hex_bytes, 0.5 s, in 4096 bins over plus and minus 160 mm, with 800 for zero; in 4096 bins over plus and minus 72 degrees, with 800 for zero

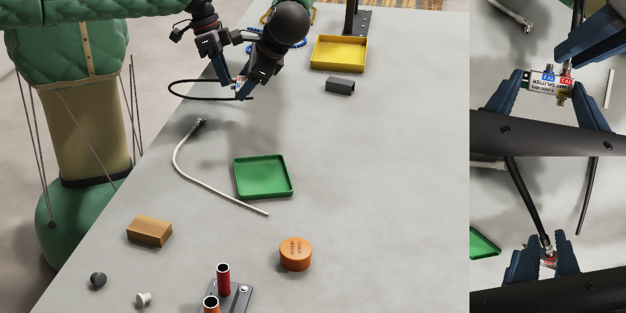R -38 602 1163, 31 92 -24, 14 20 97, 20. L 3 601 1132, -46 83 31, 14 -28 95, 62. Camera 700, -2 58 81, 100 3 0

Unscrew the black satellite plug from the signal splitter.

7F77F08082AA8029EAD177F780880380080080085A
